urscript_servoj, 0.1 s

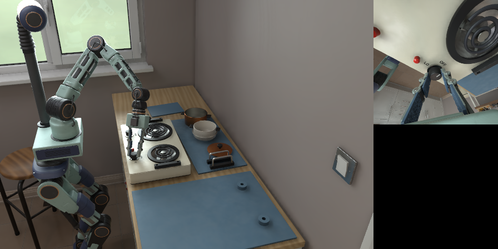R joints -44 46 -74 122 22 47 79, 349 -210 102, -23 -41 -88, 87 -49 0, 34. Torso joints 352. Base. Camera 268 -1572 1009, 21 84 -49, 97 -25 0
servoj([-0.7691, 0.8018, -1.2999, 2.1364, 0.3829, 0.8169, 1.3711])
rq_move(193)
set_torso([0.352])
set_base([0.000, 0.000, 0.0000])

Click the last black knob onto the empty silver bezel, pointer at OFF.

servoj([-0.7688, 0.7965, -1.3057, 2.1340, 0.3830, 0.8243, 1.3751])
rq_move(213)
set_base([0.000, 0.000, 0.0002])
